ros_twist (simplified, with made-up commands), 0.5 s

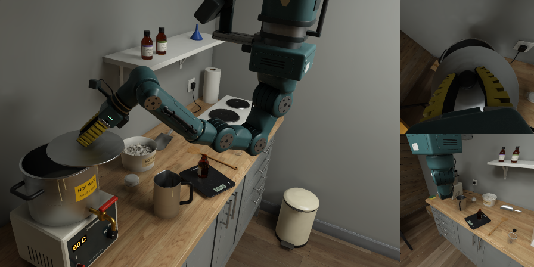R 394 471 431, 57 43 -70, 60 -80 -1, 36. Base. Camera -233 1049 890, 38 -80 -47, -89 -46 8

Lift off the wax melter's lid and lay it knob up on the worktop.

twist: {linear: {x: -0.190, y: -0.148, z: -0.003}, angular: {x: 0.00, y: -0.02, z: 0.02}}
gripper: {position: 0.001}
cmd_vel: {linear: {x: 0.000, y: 0.000}, angular: {z: 0.000}}
